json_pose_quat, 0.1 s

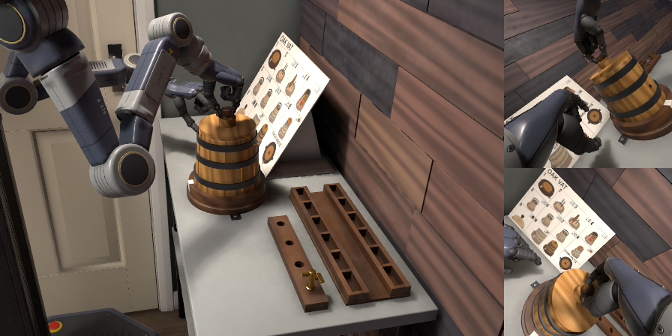R 437 -38 212, 7 3 -100, 96 26 7, 8, tips 15 33 123, 15 67 124, 6 45 63, -10 43 56, -22 42 51. L 413 110 117, 47 -33 -82, -67 47 -58, 37, tips 15 -11 125, 15 -83 125, 6 -43 74, -10 -40 66, -22 -39 60. Base. Camera 236 -1140 703, 21 84 -50, 97 -22 3
{"right": {"position": [0.437, -0.038, 0.212], "rotation": [0.016, 0.607, 0.794, 0.033], "gripper": 0.008, "thumb": [0.015, 0.033, 0.123], "index": [0.015, 0.067, 0.124], "middle": [0.006, 0.045, 0.063], "ring": [-0.010, 0.043, 0.056], "little": [-0.022, 0.042, 0.051]}, "left": {"position": [0.413, 0.110, 0.117], "rotation": [0.141, -0.441, 0.845, -0.268], "gripper": 0.037, "thumb": [0.015, -0.011, 0.125], "index": [0.015, -0.083, 0.125], "middle": [0.006, -0.043, 0.074], "ring": [-0.010, -0.040, 0.066], "little": [-0.022, -0.039, 0.060]}, "base": [0.000, 0.000, 0.000]}

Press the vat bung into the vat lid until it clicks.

{"right": {"position": [0.439, -0.040, 0.212], "rotation": [0.014, 0.609, 0.793, 0.029], "gripper": 0.000, "thumb": [0.021, 0.073, 0.100], "index": [0.024, 0.024, 0.101], "ring": [-0.011, 0.043, 0.056]}, "left": {"position": [0.415, 0.109, 0.117], "rotation": [0.140, -0.441, 0.845, -0.268], "middle": [0.006, -0.043, 0.075], "little": [-0.020, -0.039, 0.060]}}
